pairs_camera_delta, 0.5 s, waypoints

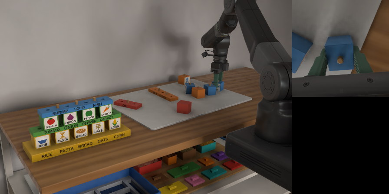R 373 -68 1724, -1 94 33, 55 -27 79, 43. Base. Camera 541, 1 -94 -33

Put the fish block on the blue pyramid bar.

position x=-1 y=-19 z=-8 rotation rx=-0.1 ry=+0.0 rz=+0.0 grip=-10 | base forward=+0 left=+0 turn_left=+0.0
